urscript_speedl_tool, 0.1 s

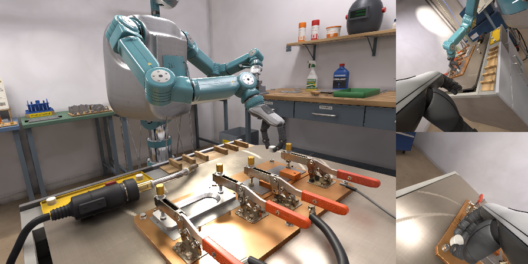R 227 251 758, 0 100 0, 61 0 -80, 16, tips 15 31 124, 25 61 126, 7 63 125. L 286 115 1279, -3 98 -17, 16 18 97, 96, tips 15 12 123, 21 -106 124, 4 -106 125. Base. Camera 1119, -1 24 97, 100 6 0

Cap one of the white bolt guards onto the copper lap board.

speedl(in_tool([0.000, 0.000, 0.060, 0.00, 0.00, 0.00]), a=5) # right
rq_move(254) # right
set_thumb([0.015, 0.070, -0.029]) # right
set_index([-0.008, -0.036, -0.015]) # right
set_middle([-0.004, -0.036, -0.016]) # right
speedl(in_tool([0.000, 0.000, 0.000, 0.00, 0.00, 0.00]), a=5) # left
rq_move(0) # left
set_thumb([0.000, 0.000, 0.000]) # left
set_index([0.000, 0.000, 0.000]) # left
set_middle([0.000, 0.000, 0.000]) # left
set_base([0.000, 0.000, 0.00])
